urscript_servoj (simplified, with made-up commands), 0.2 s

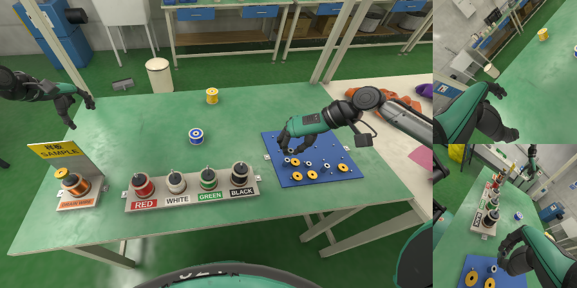R joints 9 66 -14 110 94 -66 -51, 400 -277 123, 0 0 -100, 36 93 0, 10, tips 15 33 124, 24 58 126, 6 58 125, -10 41 58, -21 40 52. L joints 46 54 -36 84 65 -62 -2, 585 343 169, 1 0 -100, -96 29 -1, 74, tips 15 -2 125, 23 -91 125, 7 -91 125, -10 -40 66, -22 -39 59. Torso joints 338. Base. Head -8 49. Camera 95 -11 569, 62 -9 -78, -13 -99 1
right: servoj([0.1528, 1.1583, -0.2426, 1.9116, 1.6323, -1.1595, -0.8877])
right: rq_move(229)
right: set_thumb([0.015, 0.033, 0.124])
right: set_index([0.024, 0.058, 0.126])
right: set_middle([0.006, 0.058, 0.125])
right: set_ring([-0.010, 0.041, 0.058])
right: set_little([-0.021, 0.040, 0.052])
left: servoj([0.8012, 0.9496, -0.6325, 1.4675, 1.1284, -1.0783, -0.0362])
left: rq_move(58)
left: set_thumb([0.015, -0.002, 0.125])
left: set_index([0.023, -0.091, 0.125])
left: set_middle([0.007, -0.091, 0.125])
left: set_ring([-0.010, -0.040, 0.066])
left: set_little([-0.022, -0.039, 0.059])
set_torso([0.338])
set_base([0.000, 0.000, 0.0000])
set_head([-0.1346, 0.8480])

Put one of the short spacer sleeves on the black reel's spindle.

right: servoj([0.2524, 1.0892, -0.3346, 2.0312, 1.5109, -1.1750, -0.6929])
right: rq_move(255)
right: set_thumb([0.016, 0.043, 0.122])
right: set_index([0.022, 0.051, 0.124])
right: set_middle([0.006, 0.053, 0.123])
right: set_ring([-0.011, 0.041, 0.057])
left: servoj([0.8013, 0.9494, -0.6323, 1.4667, 1.1290, -1.0779, -0.0369])
left: rq_move(59)
left: set_little([-0.021, -0.039, 0.059])
set_head([-0.1369, 0.8464])
